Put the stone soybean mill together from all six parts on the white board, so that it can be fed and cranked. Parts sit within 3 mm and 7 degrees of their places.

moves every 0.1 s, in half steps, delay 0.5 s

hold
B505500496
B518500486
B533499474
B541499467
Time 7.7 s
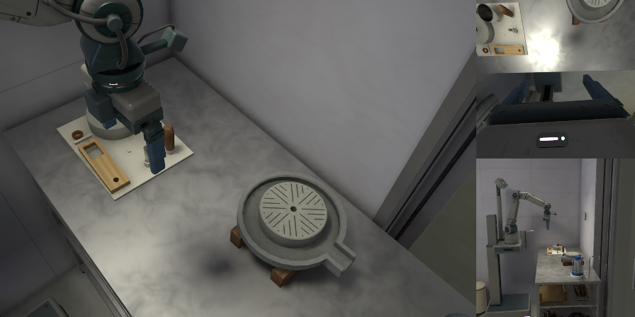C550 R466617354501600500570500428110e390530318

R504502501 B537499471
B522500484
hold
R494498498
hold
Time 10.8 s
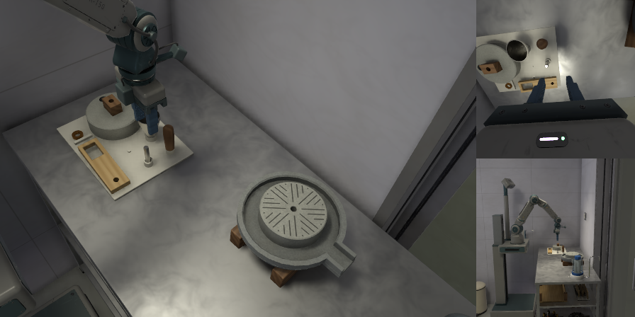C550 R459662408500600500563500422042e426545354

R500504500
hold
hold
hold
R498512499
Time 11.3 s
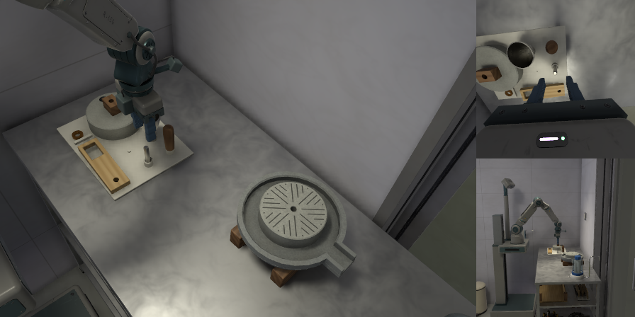C550 R457672412500600500564500423042e430549358

R496526499
R496546499
R497558500500502500500
R497558500
R497546500
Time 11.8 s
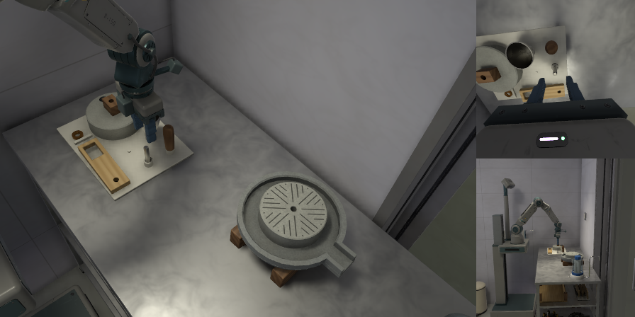C550 R457673412500600500564500423042e430549358

R498530499
R500518500
R501510498
hold
hold
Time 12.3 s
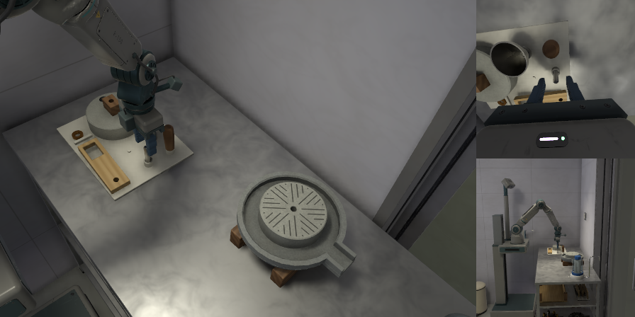C550 R456686412500600500563500422042e434556365

hold
R500498500500500500460
R500498500500500500460
R500500500500500500460
hold
hold
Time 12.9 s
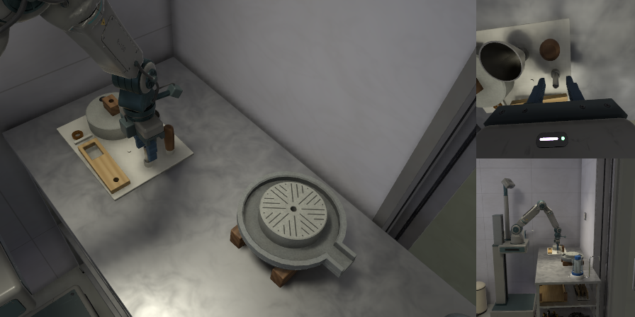C550 R456688411500600500563500422042e435557366

hold
R500494500
R500482500
R505468497
R513456493
R534450483
R560448468
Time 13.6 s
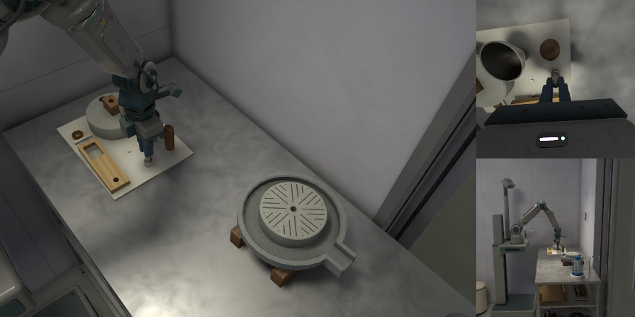C550 R456688412500600500563500422011e435557366

R583450456
R592456450500500503500
R596460448
R598464447
R598466447e530510455
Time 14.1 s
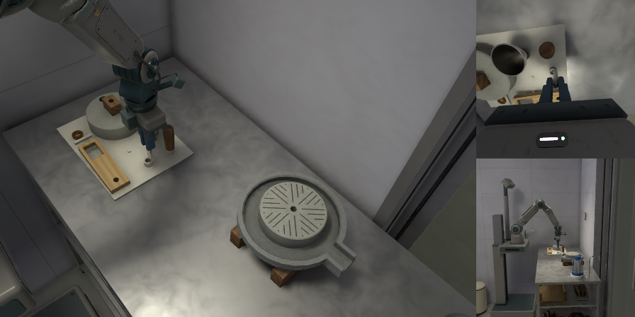C550 R461678409500600500563500422011e434552358

R598468447
R599468445
R598466447
R598468447
R599468448
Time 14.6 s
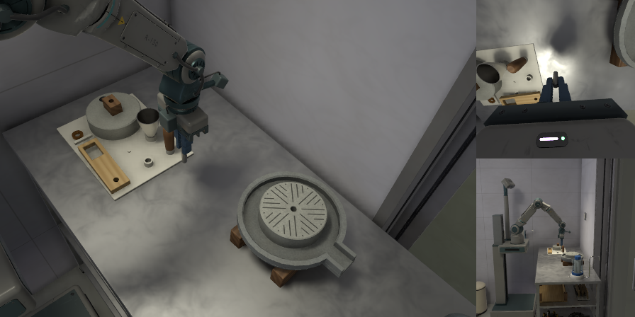C550 R485667396499600500563501422011e441552345

R600472446
R598474447
R591482449
R583492456
R564508467
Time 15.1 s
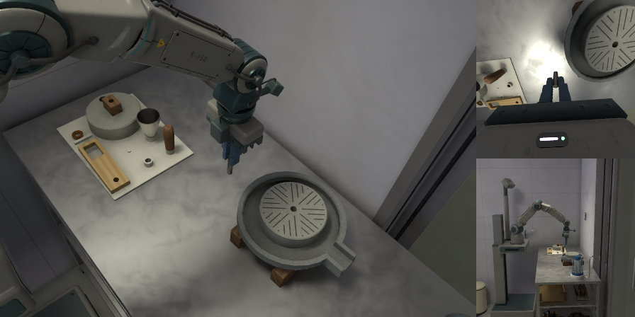C550 R510659382499600500563500422011e449558337

R542524479
R521528489
R508524496
R501516498
R500508500500498500500
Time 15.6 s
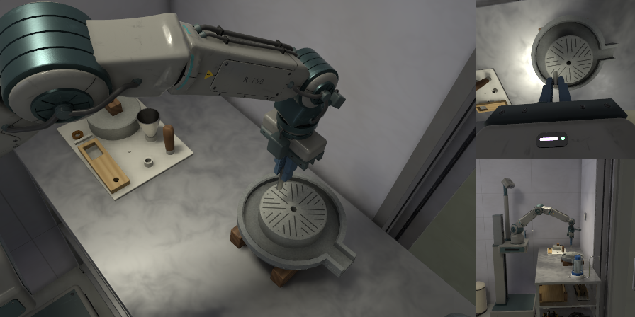C550 R534654369499600500563500422011e459570334

hold
hold
hold
hold
R499504494
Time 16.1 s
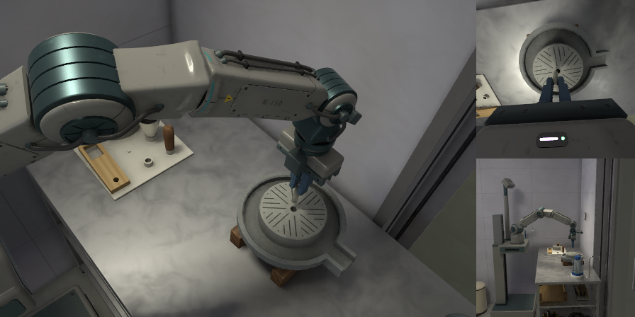C550 R538660367500600500563500422011e461574334

R500510490501500498500
R500516490
R501518493
R500522497e507510495
R500524500e507512495
R500526500e507512498
R499526502e507512501
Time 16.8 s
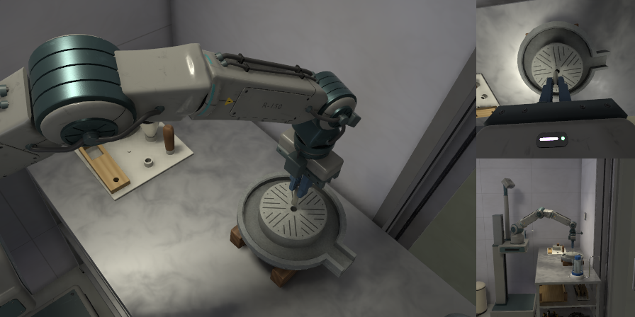C550 R538662365500600500564500423011e462574333

R499520502
R500512500
hold
hold
hold
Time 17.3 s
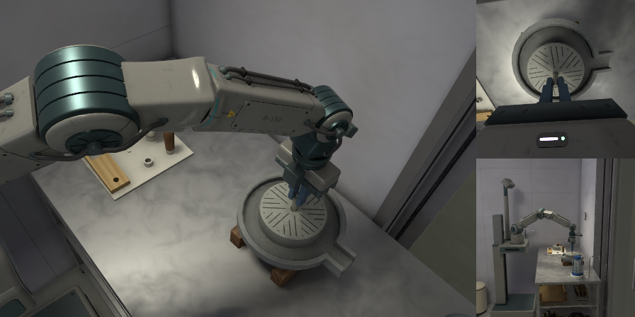C550 R538668365500600500564500423011e463577332

R500502500498500499525
hold
hold
hold
R500492500
R500480500
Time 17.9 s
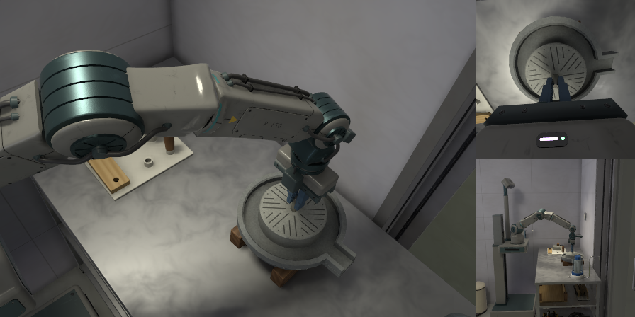C550 R538670365500600500564500423013e464578332

R498464503
R491448505500498500500
R470446515500490500500
R444458530502482501500
R420476541502472501500
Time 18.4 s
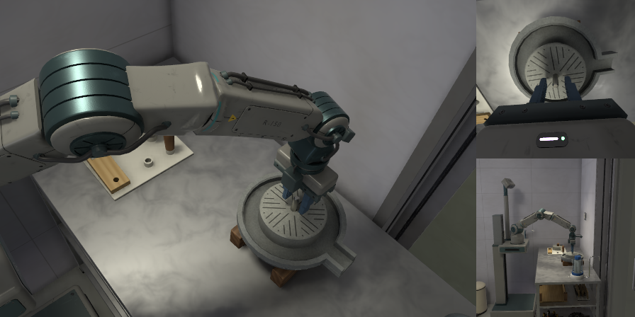C550 R538669365501600500564499423036e463577333

R406492548500464500500
R401504552500458500500
R399510551499456502500
R399516551499456502500e471468505
R401518552500454500500
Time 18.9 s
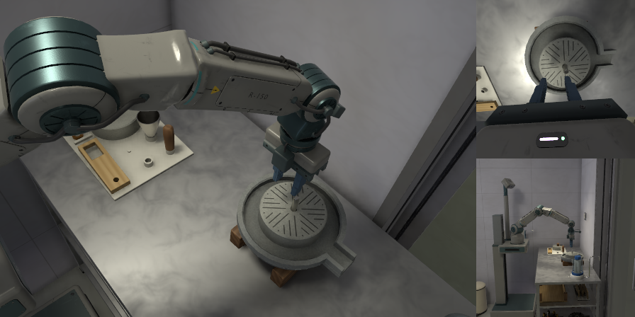C550 R528658370500600500572500431036e456565332

R402520550502454501500
R402520550500456503500
R401520552499456502500
R401520552500454500500
R402518550500454500500
